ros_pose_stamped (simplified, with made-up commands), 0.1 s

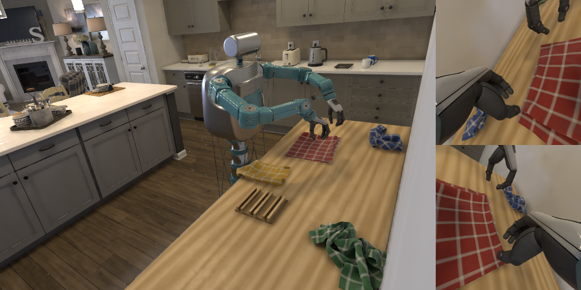R 537 -58 978, 1 0 -100, 70 71 0, 29, tips 15 25 124, 21 69 125, 4 69 125. L 558 170 976, 0 1 -100, -86 51 0, 29, tips 15 -25 124, 21 -68 125, 4 -69 126. Base. Camera 928 -1404 1616, -56 71 -43, 81 58 -11
right_pose: {position: {x: 0.5367, y: -0.0584, z: 0.9778}, orientation: {x: 0.378, y: 0.926, z: 0.001, w: 0.005}}
right_gripper: {position: 0.0289}
right_thumb: {thumb_x: 0.0147, thumb_y: 0.0250, thumb_z: 0.1240}
right_index: {index_x: 0.0213, index_y: 0.0688, index_z: 0.1254}
right_middle: {middle_x: 0.0041, middle_y: 0.0689, middle_z: 0.1255}
left_pose: {position: {x: 0.5579, y: 0.1703, z: 0.9762}, orientation: {x: -0.496, y: 0.868, z: 0.003, w: 0.001}}
left_gripper: {position: 0.0288}
left_thumb: {thumb_x: 0.0153, thumb_y: -0.0247, thumb_z: 0.1245}
left_index: {index_x: 0.0213, index_y: -0.0685, index_z: 0.1252}
left_middle: {middle_x: 0.0041, middle_y: -0.0685, middle_z: 0.1255}
base: {forward: 0.0000, left: 0.0000, turn_left: 0.000}

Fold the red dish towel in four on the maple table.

right_pose: {position: {x: 0.5181, y: -0.0511, z: 0.9815}, orientation: {x: 0.319, y: 0.948, z: -0.001, w: 0.003}}
right_gripper: {position: 0.0286}
right_thumb: {thumb_x: 0.0147, thumb_y: 0.0251, thumb_z: 0.1240}
right_index: {index_x: 0.0213, index_y: 0.0694, index_z: 0.1254}
right_middle: {middle_x: 0.0041, middle_y: 0.0693, middle_z: 0.1255}
left_pose: {position: {x: 0.5529, y: 0.1613, z: 0.9801}, orientation: {x: -0.432, y: 0.902, z: 0.003, w: 0.002}}
left_thumb: {thumb_x: 0.0153, thumb_y: -0.0248, thumb_z: 0.1245}
left_middle: {middle_x: 0.0041, middle_y: -0.0689, middle_z: 0.1255}
